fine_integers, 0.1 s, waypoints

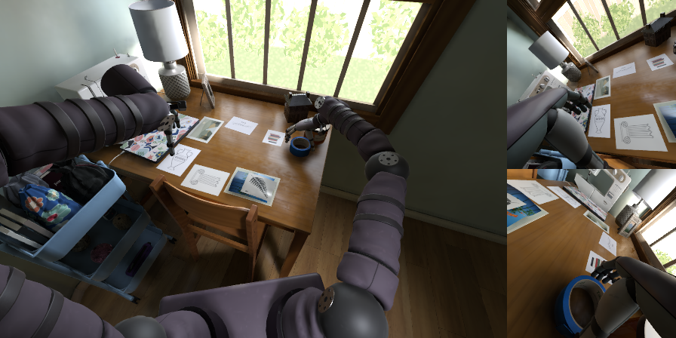R 758 -344 35, 0 0 -100, 61 79 0, 114, tips 15 -25 137, 21 110 141, 4 109 141, -13 110 136, -28 111 118. L 586 168 291, 0 0 -100, -100 0 0, 114, tips 15 24 137, 21 -109 141, 4 -109 141, -13 -110 136, -28 -111 118. Camera 50 -12 730, 64 -9 -76, -14 -99 0
75839,-34449,3502,10138,29702,42,11420,1477,-2457,13716,2087,10965,14098,395,10938,14069,-1273,11040,13607,-2825,11126,11789,58556,16775,29123,22212,-22208,-35,11420,1504,2439,13741,2106,-10926,14062,396,-10932,14050,-1255,-11000,13594,-2802,-11109,11814

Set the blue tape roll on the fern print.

75850,-34473,3598,10135,29702,41,10471,1477,-1407,14016,2087,10065,14098,395,10038,14069,-1273,10140,13607,-2725,9926,12089,58558,16769,29121,22214,-22209,-16,11420,1504,2438,13741,2106,-10926,14062,397,-10932,14050,-1255,-11000,13594,-2802,-11109,11814
